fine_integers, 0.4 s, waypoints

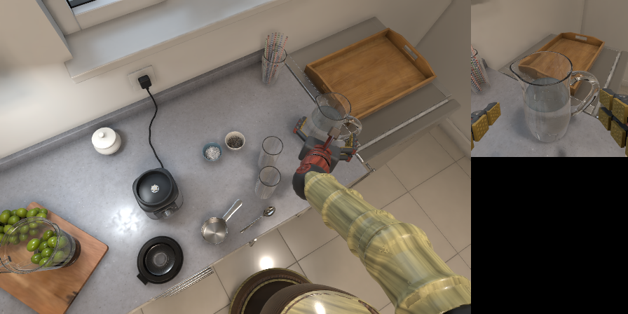R 163 -588 201, -17 -85 -50, -98 19 0, 132. Camera 339 -102 964, 7 -39 -92, -96 -27 4
16312,-58826,20149,14009,-17041,8041,13197

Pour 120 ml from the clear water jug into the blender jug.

16012,-63964,15851,14050,-17064,8094,13200
